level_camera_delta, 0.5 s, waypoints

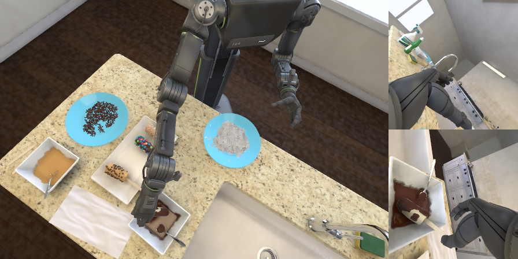R -103 746 18, -44 89 -7, 3 -7 -100, 42, tips 13 12 105, 20 67 106, 5 67 105, -9 34 55, -18 33 50. L 399 644 352, -76 -13 -64, -65 9 75, 81, tips 13 10 103, 18 -89 104, 3 -89 105, -11 -90 102, -24 -88 86. Camera 870, 9 92 39, 100 -10 0

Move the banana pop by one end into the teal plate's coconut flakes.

R483540497503501500485t500507500i500490500m500491500r500500500l501500500 L500500500500500500500
